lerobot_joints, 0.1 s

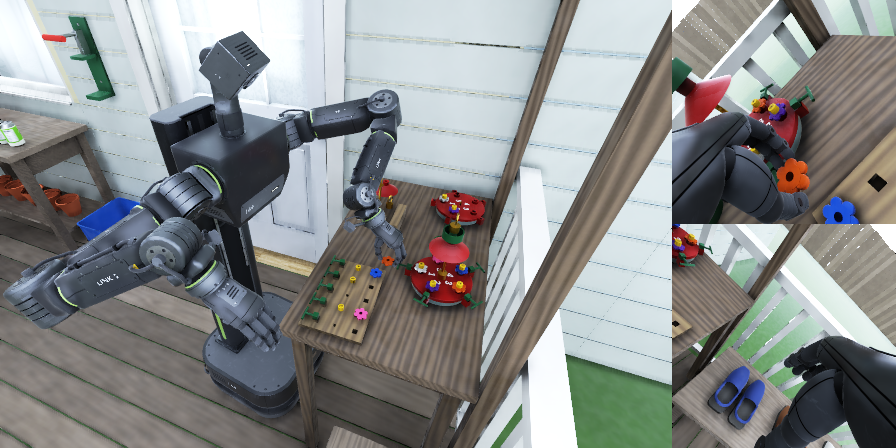R joints 141 98 -113 125 88 -81 19, 402 -380 248, 0 0 -100, 99 17 0, 81, tips 13 -10 103, 18 89 104, 3 90 105, -11 90 102, -24 88 86. L joints 109 27 -122 119 52 -66 107, 496 58 84, 3 0 -100, -100 -1 -3, 31, tips 12 -17 104, 20 -61 105, 5 -61 105, -8 -34 50, -18 -33 45. Torso joints 675. Base. Camera 711 -630 774, -38 68 -62, 88 48 0
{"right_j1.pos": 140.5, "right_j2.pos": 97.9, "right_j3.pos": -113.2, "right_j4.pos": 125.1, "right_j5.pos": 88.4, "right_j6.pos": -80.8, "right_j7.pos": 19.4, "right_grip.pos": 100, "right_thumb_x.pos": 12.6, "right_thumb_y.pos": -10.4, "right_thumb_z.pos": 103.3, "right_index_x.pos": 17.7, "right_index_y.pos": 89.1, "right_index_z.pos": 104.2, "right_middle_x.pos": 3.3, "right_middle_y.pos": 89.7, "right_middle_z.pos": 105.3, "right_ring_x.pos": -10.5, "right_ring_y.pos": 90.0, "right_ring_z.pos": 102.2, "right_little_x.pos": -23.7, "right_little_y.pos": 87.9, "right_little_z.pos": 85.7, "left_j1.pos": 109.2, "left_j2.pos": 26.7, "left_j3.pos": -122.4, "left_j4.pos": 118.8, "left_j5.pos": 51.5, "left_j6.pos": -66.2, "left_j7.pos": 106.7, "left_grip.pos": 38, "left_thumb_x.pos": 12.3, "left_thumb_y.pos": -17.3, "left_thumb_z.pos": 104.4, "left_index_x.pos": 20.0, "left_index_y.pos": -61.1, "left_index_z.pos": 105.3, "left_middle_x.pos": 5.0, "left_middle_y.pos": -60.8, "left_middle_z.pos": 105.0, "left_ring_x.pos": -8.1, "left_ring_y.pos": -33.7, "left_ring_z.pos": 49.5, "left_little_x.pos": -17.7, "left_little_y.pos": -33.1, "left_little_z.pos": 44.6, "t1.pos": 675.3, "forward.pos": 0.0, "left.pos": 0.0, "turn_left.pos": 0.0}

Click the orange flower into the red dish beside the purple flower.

{"right_j1.pos": 140.5, "right_j2.pos": 98.0, "right_j3.pos": -113.2, "right_j4.pos": 125.0, "right_j5.pos": 88.4, "right_j6.pos": -80.8, "right_j7.pos": 19.2, "right_grip.pos": 100, "right_thumb_x.pos": 12.5, "right_thumb_y.pos": -10.3, "right_thumb_z.pos": 103.3, "right_index_x.pos": 17.8, "right_index_y.pos": 89.0, "right_index_z.pos": 104.3, "right_middle_x.pos": 3.3, "right_middle_y.pos": 89.6, "right_middle_z.pos": 105.3, "right_ring_x.pos": -10.6, "right_ring_y.pos": 89.9, "right_ring_z.pos": 102.2, "right_little_x.pos": -23.7, "right_little_y.pos": 87.8, "right_little_z.pos": 85.8, "left_j1.pos": 115.6, "left_j2.pos": 36.3, "left_j3.pos": -124.6, "left_j4.pos": 118.9, "left_j5.pos": 56.3, "left_j6.pos": -60.9, "left_j7.pos": 95.8, "left_grip.pos": 19, "left_thumb_x.pos": 13.3, "left_thumb_y.pos": -28.3, "left_thumb_z.pos": 102.5, "left_index_x.pos": 19.0, "left_index_y.pos": -55.1, "left_index_z.pos": 104.3, "left_middle_x.pos": 5.0, "left_middle_y.pos": -56.2, "left_middle_z.pos": 103.9, "left_ring_x.pos": -8.2, "left_ring_y.pos": -34.7, "left_ring_z.pos": 48.1, "left_little_x.pos": -17.6, "left_little_y.pos": -33.8, "left_little_z.pos": 43.7, "t1.pos": 675.2, "forward.pos": -0.1, "left.pos": 0.1, "turn_left.pos": 0.0}
